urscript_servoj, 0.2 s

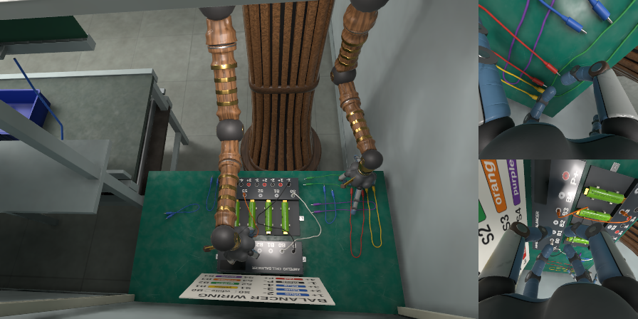R joints -4 38 3 65 7 -105 -144, 796 -170 251, -4 15 -99, -84 54 11, 40, tips 0 -30 179, 30 0 179, 0 30 179, -29 0 179. L joints -6 -10 17 102 4 -89 70, 465 337 41, 5 -1 -100, -16 -99 0, 21, tips 0 20 163, 146 0 158, 0 -20 163, -146 0 157. Torso joints 623. Base. Camera 934 -63 1466, -39 -11 -92, -4 99 -10
servoj([-0.0710, 0.6717, 0.0571, 1.1364, 0.1182, -1.8336, -2.5094]) # right
rq_move(203) # right
set_thumb([0.000, -0.030, 0.179]) # right
set_index([0.030, 0.000, 0.179]) # right
set_middle([0.000, 0.030, 0.179]) # right
set_ring([-0.029, 0.000, 0.179]) # right
servoj([-0.1065, -0.1779, 0.3036, 1.7715, 0.0697, -1.5503, 1.2171]) # left
rq_move(227) # left
set_thumb([0.000, 0.020, 0.163]) # left
set_index([0.146, 0.000, 0.158]) # left
set_middle([0.000, -0.020, 0.163]) # left
set_ring([-0.146, 0.000, 0.157]) # left
set_torso([0.623])
set_base([0.000, 0.000, 0.0000])

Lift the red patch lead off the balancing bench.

set_thumb([0.000, -0.029, 0.179]) # right
set_index([0.029, 0.000, 0.179]) # right
set_middle([0.000, 0.029, 0.179]) # right
servoj([-0.1056, -0.1534, 0.2976, 1.7001, 0.0615, -1.4994, 1.2354]) # left
rq_move(228) # left
set_thumb([0.000, 0.021, 0.163]) # left
set_index([0.145, 0.000, 0.158]) # left
set_middle([0.000, -0.021, 0.163]) # left
set_base([0.000, 0.000, 0.0004])
